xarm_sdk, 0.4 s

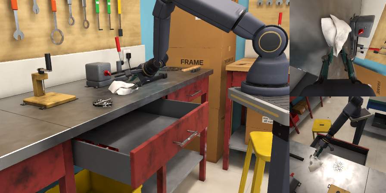R 644 291 196, 77 36 -53, 48 22 85, 27. Camera -540 479 438, 95 -19 -25, -20 -98 -3
arm.set_servo_cartesian([644.3, 291.4, 195.6, 121.9, 0.0, 115.1])
arm.set_gripper_position(241)

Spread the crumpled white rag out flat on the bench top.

arm.set_servo_cartesian([653.9, 295.0, 191.8, 121.9, 0.0, 117.4])
